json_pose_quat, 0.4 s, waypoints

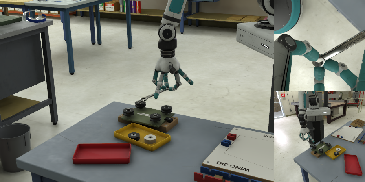R 457 -127 63, 0 0 -100, 49 -87 0, 15, tips 0 -15 131, 111 -36 131, 9 12 131, -10 13 131, -109 -36 132. Base. Camera 965 1485 690, -21 -91 -35, -97 24 -4
{"arm": {"position": [0.457, -0.127, 0.063], "rotation": [0.000, 0.967, 0.256, -0.001], "gripper": 0.015, "thumb": [0.000, -0.015, 0.131], "index": [0.111, -0.036, 0.131], "middle": [0.009, 0.012, 0.131], "ring": [-0.010, 0.013, 0.131], "little": [-0.109, -0.036, 0.132]}, "base": [0.000, 0.000, 0.000]}

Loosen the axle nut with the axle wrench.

{"arm": {"position": [0.465, -0.122, 0.062], "gripper": 0.000, "thumb": [0.000, 0.001, 0.117], "index": [0.112, -0.036, 0.131], "middle": [-0.001, 0.000, 0.119], "ring": [0.000, 0.000, 0.119], "little": [-0.111, -0.036, 0.131]}}
